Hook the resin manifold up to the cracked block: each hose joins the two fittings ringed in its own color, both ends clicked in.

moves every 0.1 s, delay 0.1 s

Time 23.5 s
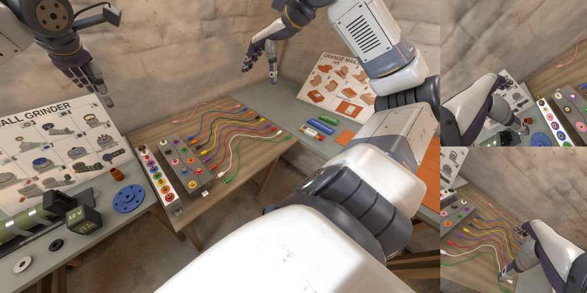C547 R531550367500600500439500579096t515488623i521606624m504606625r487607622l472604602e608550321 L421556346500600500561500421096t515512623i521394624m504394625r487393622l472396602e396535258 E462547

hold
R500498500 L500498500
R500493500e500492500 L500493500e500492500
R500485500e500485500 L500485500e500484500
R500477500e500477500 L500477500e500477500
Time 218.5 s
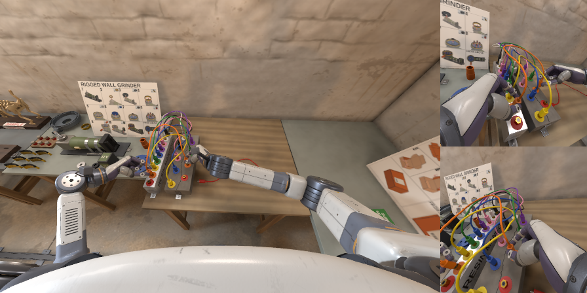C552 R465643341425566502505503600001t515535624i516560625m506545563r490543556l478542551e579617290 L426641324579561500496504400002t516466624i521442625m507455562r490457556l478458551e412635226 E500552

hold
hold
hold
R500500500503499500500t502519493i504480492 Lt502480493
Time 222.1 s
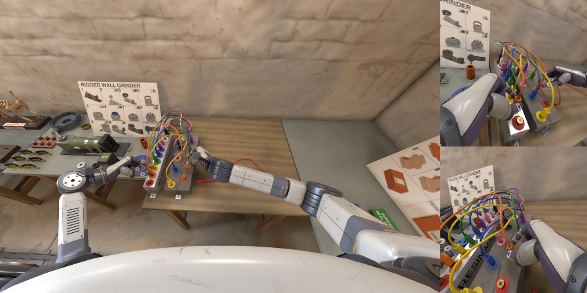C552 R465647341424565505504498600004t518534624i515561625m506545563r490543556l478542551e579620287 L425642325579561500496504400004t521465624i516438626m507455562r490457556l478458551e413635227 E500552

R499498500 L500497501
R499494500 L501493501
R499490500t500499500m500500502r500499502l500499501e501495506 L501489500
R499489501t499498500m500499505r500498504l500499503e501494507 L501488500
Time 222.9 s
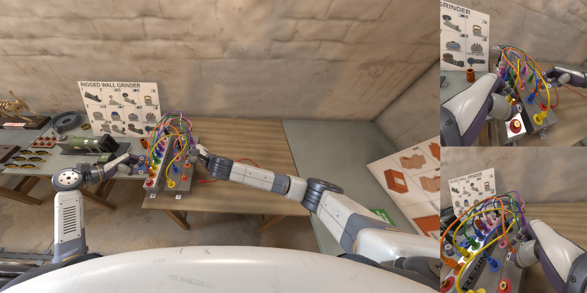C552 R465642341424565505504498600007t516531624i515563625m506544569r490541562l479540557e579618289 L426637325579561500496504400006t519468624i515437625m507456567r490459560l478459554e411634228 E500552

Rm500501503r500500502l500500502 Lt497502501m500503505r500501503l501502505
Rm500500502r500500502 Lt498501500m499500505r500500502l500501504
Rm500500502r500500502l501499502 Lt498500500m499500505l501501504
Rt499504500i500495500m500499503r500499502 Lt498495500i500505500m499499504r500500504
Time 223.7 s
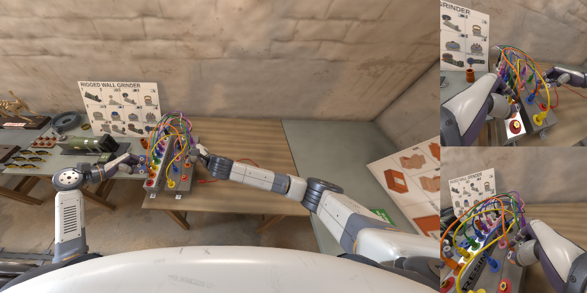C552 R465642341424565505504498600000t515535624i516557626m506543574r490540566l479539559e579618289 L426637325579561500496504400000t515464625i516443626m506457574r490460566l479461559e412634228 E500552

Rt500504500i500495500 Lt500495500i500506500
R500501499t500501499i500497499 L500501499t500496498i500504498
R499503499t500505498i501493497m500500498r500500498l500500499 L499503498t501489496i502512496m500500497r500500498l500499498
R500505499t501512496i502487495m500500497r500500497l500500497 L499505498t501486495i503515495r500500497l501500497
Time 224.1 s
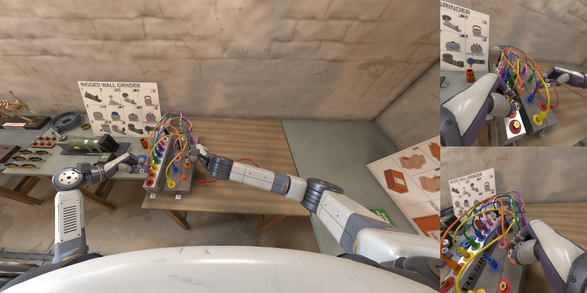C552 R464643341424565505504497600000t515536624i516555626m506543574r490540566l479539559e579619289 L426637325579561500496504400000t516462625i516444626m506457574r490460565l479461559e412635227 E500552

R500506500i502488496l501500497 L499505499i502514496m500500497
R501508500m500500497r500500497 L500507500m501500497r500500497l501500497
R500510501m500500497r500500497l501501497 L500509500m501500497r500500497
R500511501m500500497 Li502514495m500500497l500500498
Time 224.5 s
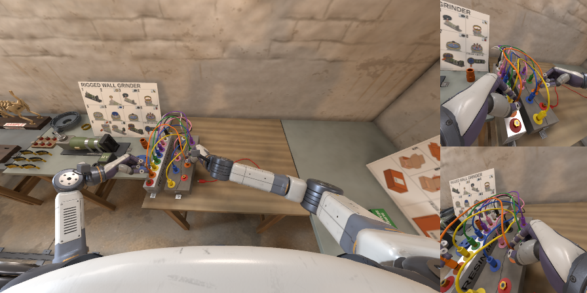C551 R464643341424564505504497600000t517537624i516554626m506544570r490540562l479539556e579619289 L425638325579561500497505400000t517462625i516444627m507457570r490460561l479461555e412635228 E500552

R500511501m500500497r500500497 L499509501t499487496m500500497r500500497l500500498
R500511501m500500497r500500497l500500498
L499508501499501501500m500500497r500499497l500499498
Rm500500497r500501497l500501498
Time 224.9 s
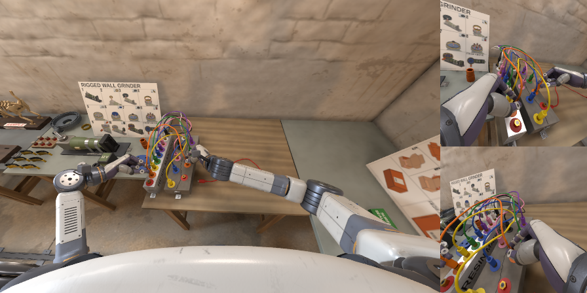C551 R464643341423564505504497600000t517537624i517554626m506544566r491540559l479540553e579620289 L425638325579561500496506400000t518462625i516444627m506457566r490459558l479460553e412635228 E500552

Lm500500497l500499498
hold
R500511501m500501498r499501499l500501499 Lm500499498r499499499l500499499
R500513501 L500509500
R500514502 L500511500
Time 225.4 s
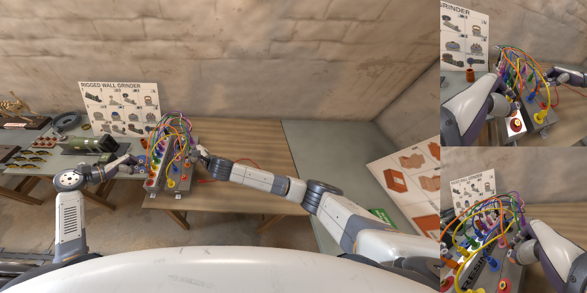C551 R464643341423564505504496600000t517537624i517554626m506544564r490541557l479541551e579620288 L425638325579561500496506400000t518462625i516444627m506456563r490458557l478459551e411635228 E500552

R499515502r500502499 Lm500499499r500498499
R499515501 L500511500
hold
hold
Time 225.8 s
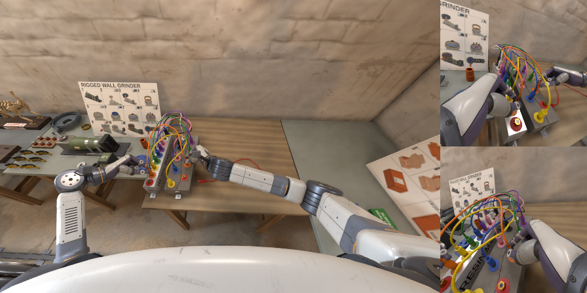C551 R464645342423564505504497600000t518537624i517554626m506545563r490543556l479542551e579620288 L425639325579561500496506400000t518461625i516444627m506455562r490457556l478459551e412635228 E500552

hold
R499508500t498515495i502486494 L500506500t498484495i503518494
R499505500i502485494 L500503501t499483494i504519493
R499502501 L500501501
R499500501t499515495 L500500501
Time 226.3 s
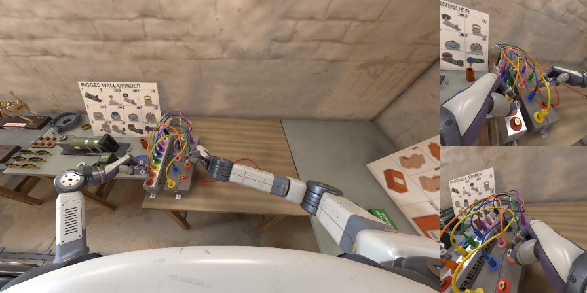C552 R465644341424564505504497600000t518537624i516554626m506545563r490543556l479542551e579620288 L425639325579561500496505400000t519461625i520444627m506455562r490457556l478459551e412635227 E500552

L501498500
R499500500 Li495517493
R500500500t499510496i502491496m500500502r500499502l500499501 L499499501t499490496i495512495m500501503r500501502l500500501
R501500500501500500500t499500499i500502499m500497504r500499504l501498506 L497500501t500502499i495500498m500502507r500502505l500501503
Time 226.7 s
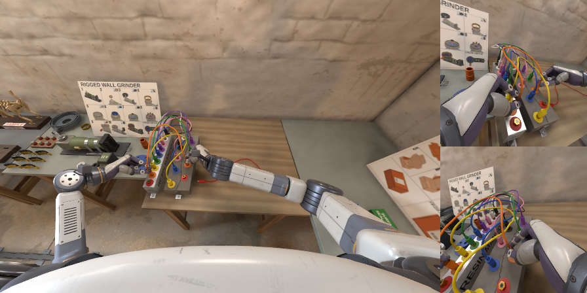C552 R465644341424565505504498600000t517537624i516554626m506545563r490543556l478541551e579619288 L426638324579561499496505400000t514461625i518445627m506455563r490457556l478459551e412634227 E500552

R505497500504500500500t498493500i499509500m500499509r500497507l501498505e506498499 L493499501t501509500i498491499m500500508r500504507l500501505
R509493500507500500500t498492500i498510500m500499508r500498508l500499504 L489494500t501510500i497490499m500500509r500502507l500501504
R516485498512500499500t499492500i499509500r500499505 L484483500t500509500i498490499
R523479497515500498500t500497500r500500502l500500502 L481473500500500502500t500504500i499496500r500499503l500500502
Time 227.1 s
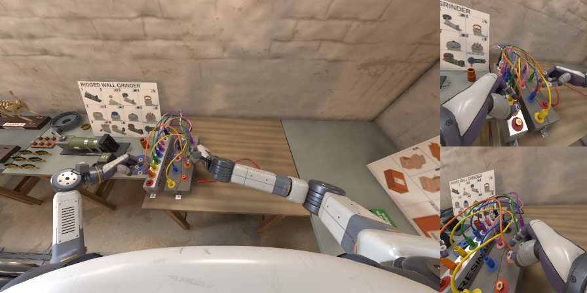C552 R468641341425565510504489599008t515530624i515563625m507543573r490540565l478539556e583619286 L422636324579561499496504400009t515470624i516436625m507456573r490460564l478460556e409633227 E500552

R530474496516502494500i500501500m500500502r500500502 L484461500501499507500r500500502
R532473497514503489500e524490499 L492454500502499512500
R534475497512504485500r500500501l500500502e522485504 L500454501505499516500t500499500i500501500l501500501
R536480497511505483500e520484505 L504459502508499518500l501501502
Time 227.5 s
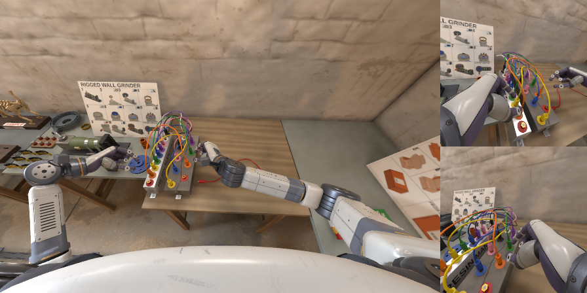C552 R481631340434571526504469595010t515529624i515565625m507543574r490540566l479539558e592616285 L418619325569572502496507400011t515471624i515435625m507456574r490460566l478460558e400629231 E500552

R541483497509506483500e523484501 L510463506509499519500
R546484497506507484500e525482500 L516467511509498518500e488492518
R550486497503507484500e528479498 L523472516510497518500
R553491496500507483500e529479496 L529479519510496518500
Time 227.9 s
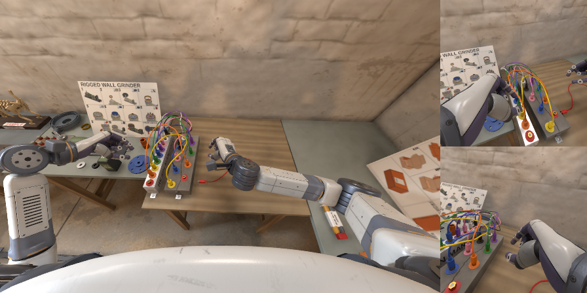C552 R497625339452579538504459591010t515529624i515565625m507543574r490540566l478539559e602609285 L422608328551585513496517402010t515471624i515435625m507456574r490460566l479461559e394625238 E500552

R554497495499508483500e530479493 L534488520509496518500
R555502493499508484500 L538495520509496517500
R554507492499508484500 L542499520510495517500
R554510490499507483500 L544500519510494517500
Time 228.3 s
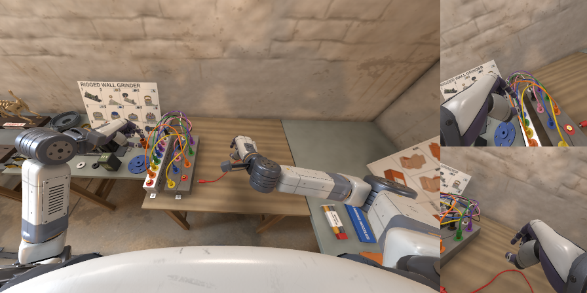C552 R520624337475588541505459591010t515529624i515565625m507543574r490540566l478539559e614601280 L434604336528592526495528404010t515471624i515435625m507456574r490460566l479461559e394624248 E500552

R554514489499507483500e526483480 L544500517510494517500
R554517488499507484500e525483478 L543500514509494517500
R553519488499508484500e523485477 L542501509507493517500
R552521488498507484500e520487476 L542501505504492517500
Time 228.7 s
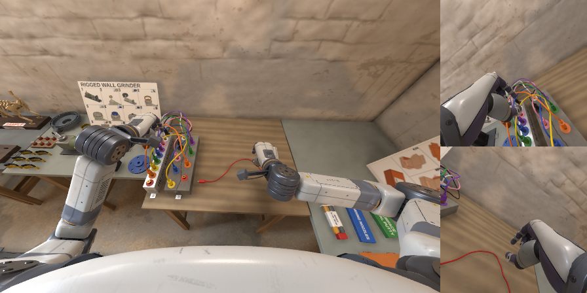C552 R542630332499591541504459591010t515529624i515565625m507543574r490540566l478539559e624595271 L451603343504592539495540408010t515471624i515435625m507456574r490460566l479461559e404626263 E500552

R552521488496507484500e518485478 L542502502502492517500
R551522489494507484500e516485482 L542504500500493517500
R547521490492507483500 L541512498497493517500
R541522490490506483500 L539522495493493516500
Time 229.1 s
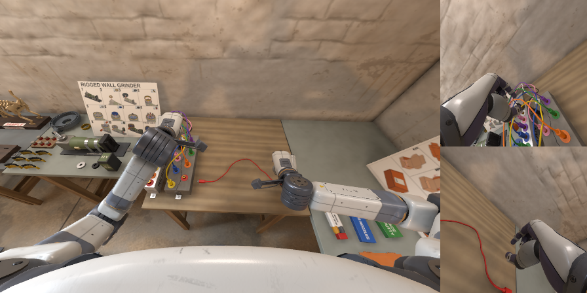C552 R566640327526591533504465593010t515529624i515565625m507543574r490540566l478539559e630589263 L468605343475588540495540408010t515471624i515435625m507456574r490460566l479461559e421626278 E500552

R534521490489505484500 L535535490491494516500
R528521490489505484500 L530545486489495517500
R522521491489504484500 L524552483489495517500
R516521492489504484500 L518554482489496516500e522512485
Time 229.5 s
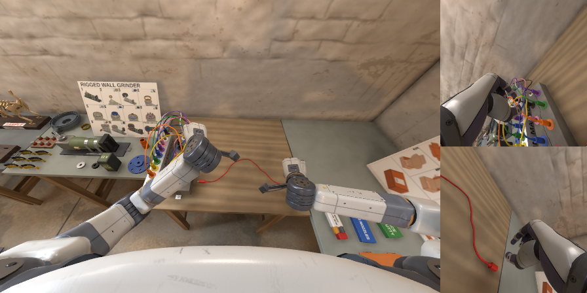C552 R577647323545587519504476597010t515529624i515565625m507543574r490540566l478539559e631590262 L479619339455585527495528404010t515471624i515435625m507456574r490460566l479461559e434628280 E500552

R509520495490503485500 L512556481489497514500e516513479
R504519496490502487500 L508557481488498512500
R501515498491501491500 L503552482489499509500
R500512499491500495500 L501547484490499505500
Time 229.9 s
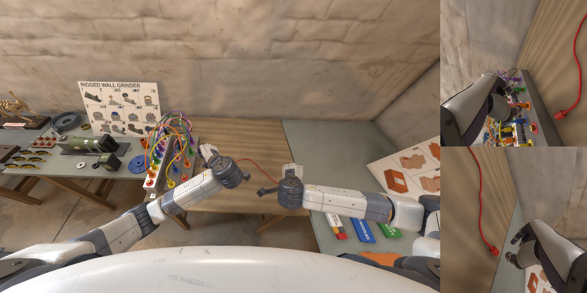C552 R582655320562579506504489599010t515529624i515565625m507543574r490540566l478539559e626595267 L483640331438578512495512401010t515471624i515435625m507456574r490460566l479461559e439633272 E500552

R500509500493500498500 L501540486492500502500
R500507500496500499500 L501531489495500500500
R500505500 L500522491
R499503500 L499515494499500500500
